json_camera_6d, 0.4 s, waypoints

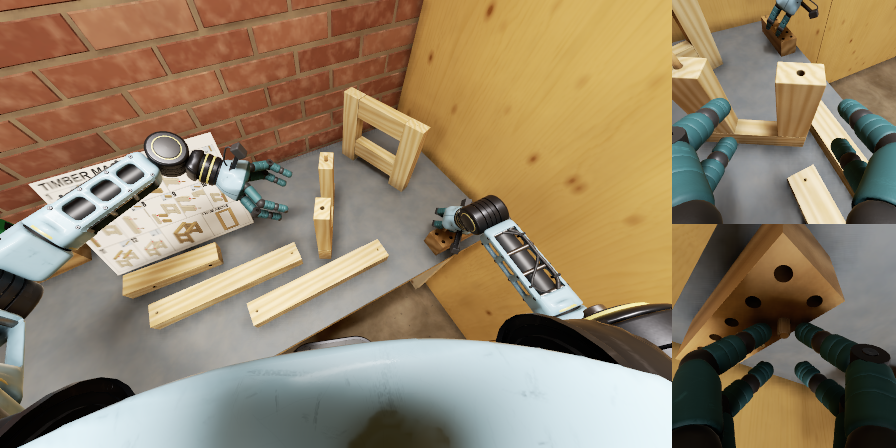R 340 -5 709, 14 6 99, -96 -26 15, 17, tips 19 -17 131, 19 16 131, -19 17 131, -19 -17 131. L -126 -69 537, 85 27 46, 1 85 -52, 83, tips 19 50 131, 19 -50 131, -19 -49 132, -19 50 131. Base. Camera 1449, 0 -51 -86
{"right": {"position": [0.340, -0.005, 0.709], "rotation": [-0.262, 0.965, -0.023, -0.955, -0.256, 0.149], "gripper": 0.017, "thumb": [0.019, -0.017, 0.131], "index": [0.019, 0.016, 0.131], "middle": [-0.019, 0.017, 0.131], "ring": [-0.019, -0.017, 0.131]}, "left": {"position": [-0.126, -0.069, 0.537], "rotation": [0.534, -0.447, -0.718, 0.012, 0.853, -0.522], "gripper": 0.083, "thumb": [0.019, 0.050, 0.131], "index": [0.019, -0.050, 0.131], "middle": [-0.019, -0.049, 0.132], "ring": [-0.019, 0.050, 0.131]}, "base": [0.000, 0.000, 0.000]}

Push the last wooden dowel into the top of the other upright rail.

{"right": {"position": [0.340, -0.004, 0.711], "rotation": [-0.263, 0.965, -0.025, -0.955, -0.256, 0.149], "gripper": 0.009, "thumb": [0.019, -0.013, 0.131], "index": [0.019, 0.012, 0.131], "middle": [-0.019, 0.013, 0.131], "ring": [-0.019, -0.012, 0.131]}, "left": {"position": [-0.126, -0.069, 0.538], "rotation": [0.534, -0.447, -0.718, 0.012, 0.853, -0.522], "gripper": 0.084, "thumb": [0.019, 0.050, 0.131], "index": [0.019, -0.050, 0.131], "middle": [-0.019, -0.050, 0.132], "ring": [-0.019, 0.050, 0.131]}, "base": [0.000, 0.000, 0.000]}
